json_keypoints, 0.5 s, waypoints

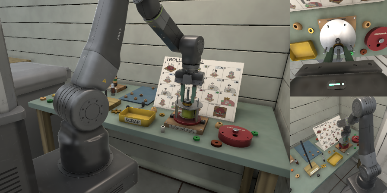R 505 -85 129, 0 0 -100, 28 -96 0, 33. Base. Camera -208 -483 417, 70 63 -33, 67 -74 2
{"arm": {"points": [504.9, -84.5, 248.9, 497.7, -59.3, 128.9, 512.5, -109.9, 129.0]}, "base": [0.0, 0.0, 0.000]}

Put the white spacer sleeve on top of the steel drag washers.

{"arm": {"points": [505.1, -84.7, 254.4, 496.3, -54.3, 134.4, 514.1, -115.4, 134.4]}}
